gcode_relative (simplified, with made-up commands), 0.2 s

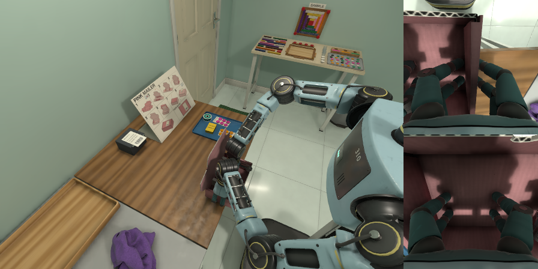R 439 -82 777, 0 0 -100, 1 100 0, 70, tips 18 -42 131, 19 44 131, -19 45 131, -19 -43 131. L 436 66 789, 0 14 -99, 1 99 14, 12, tips 19 9 129, 19 -19 127, -19 -19 127, -19 9 130. Base. Camera 343 462 1636, 29 -62 -72, -90 -43 0

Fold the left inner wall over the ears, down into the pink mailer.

T1 G91 G1 X0.1 Y-0.3 Z-0.1 A0.0 B0.0 C0.0 S67.0
T1 M100 (index) 0.0 -1.1 -0.7
T2 G91 G1 X0.1 Y-0.4 Z-0.1 A0.0 B0.0 C0.0 S45.4
T2 M100 (thumb) 0.0 17.4 1.4
T2 M100 (index) 0.0 -8.4 2.3
T2 M100 (middle) 0.0 -8.4 2.3
T2 M100 (ring) 0.0 17.3 0.6
